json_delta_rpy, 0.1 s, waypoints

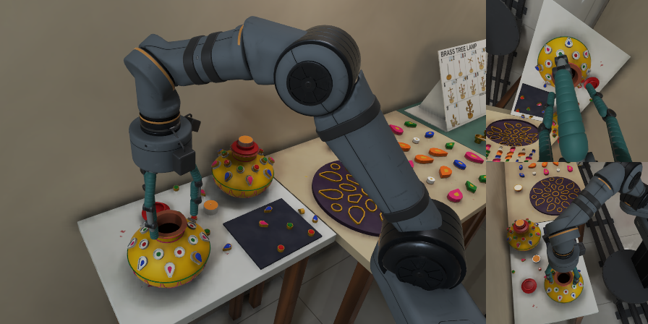R 553 156 918, 0 0 -100, 34 94 0, 90. Base. Camera 69 353 1426, 64 -49 -59, -56 -82 7

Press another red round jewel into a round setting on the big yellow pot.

{"arm": {"position": {"x": -0.3, "y": 0.1, "z": 0.5}, "rotation": {"roll": 0.0, "pitch": -0.2, "yaw": -0.2}}, "base": {"forward": 0.0, "left": 0.2, "turn_left": 0.0}}
